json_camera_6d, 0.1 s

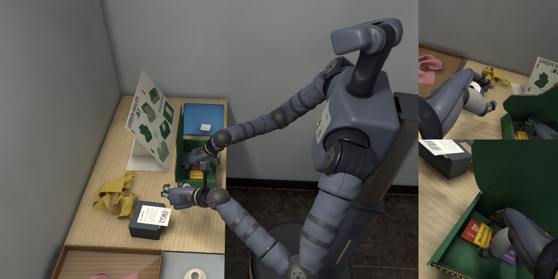R -55 144 1443, 0 72 69, -100 -3 3, 63, tips 15 7 124, 24 85 126, 6 85 125, -10 43 56, -22 42 51. L -122 169 1196, -25 -11 96, 95 -20 22, 30, tips 15 -25 124, 23 -69 125, 7 -69 125, -10 -41 66, -21 -39 59. Base. Camera 1949, 1 -72 -69
{"right": {"position": [-0.055, 0.144, 1.443], "rotation": [-0.039, 0.691, -0.722, -0.999, -0.028, 0.026], "gripper": 0.063, "thumb": [0.015, 0.007, 0.124], "index": [0.024, 0.085, 0.126], "middle": [0.006, 0.085, 0.125], "ring": [-0.010, 0.043, 0.056], "little": [-0.022, 0.042, 0.051]}, "left": {"position": [-0.122, 0.169, 1.196], "rotation": [-0.170, -0.972, -0.160, 0.953, -0.204, 0.223], "gripper": 0.030, "thumb": [0.015, -0.025, 0.124], "index": [0.023, -0.069, 0.125], "middle": [0.007, -0.069, 0.125], "ring": [-0.010, -0.041, 0.066], "little": [-0.021, -0.039, 0.059]}, "base": [0.000, 0.000, 0.000]}

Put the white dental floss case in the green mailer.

{"right": {"position": [-0.055, 0.124, 1.425], "rotation": [-0.038, 0.691, -0.722, -0.999, -0.028, 0.026], "gripper": 0.070, "thumb": [0.015, 0.004, 0.124], "index": [0.024, 0.090, 0.126], "middle": [0.006, 0.089, 0.125], "ring": [-0.010, 0.040, 0.060], "little": [-0.022, 0.041, 0.054]}, "left": {"position": [-0.122, 0.169, 1.196], "rotation": [-0.170, -0.972, -0.160, 0.953, -0.204, 0.224], "gripper": 0.030, "thumb": [0.015, -0.025, 0.124], "index": [0.024, -0.069, 0.125], "middle": [0.007, -0.069, 0.125], "ring": [-0.010, -0.041, 0.066], "little": [-0.021, -0.039, 0.059]}, "base": [0.000, 0.000, 0.000]}
